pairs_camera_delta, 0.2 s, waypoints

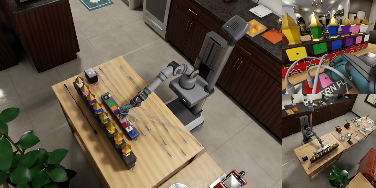R -131 173 1589, -21 97 8, -98 -21 5, 0, tips 18 41 100, 12 57 107, 5 38 53. Base. Camera 1444, 5 -60 -80

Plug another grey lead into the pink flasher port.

position x=+0 y=+3 z=+2 rotation rx=+0.0 ry=-0.3 rz=+0.1 grip=+1 thumb thumb_x=+2 thumb_y=+32 thumb_z=-26 index index_x=+13 index_y=-54 index_z=-40 middle middle_x=+0 middle_y=+0 middle_z=+0 | base forward=+0 left=+0 turn_left=+0.0
